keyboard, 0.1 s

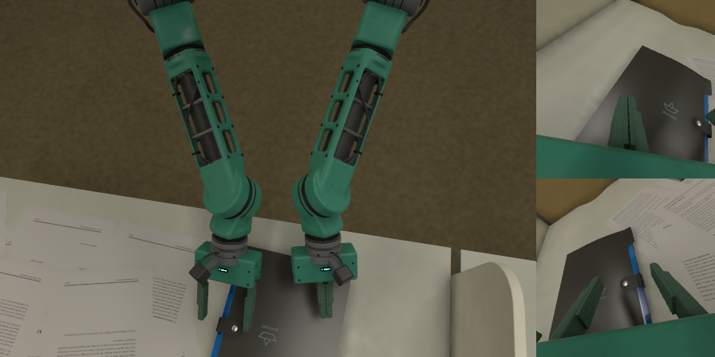R -79 851 42, -8 59 -80, -95 19 23, 78. L 108 850 44, 7 59 -80, -100 2 -7, 0. Base. Camera 1667, 0 94 35, 100 0 0

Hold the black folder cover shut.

R> s1
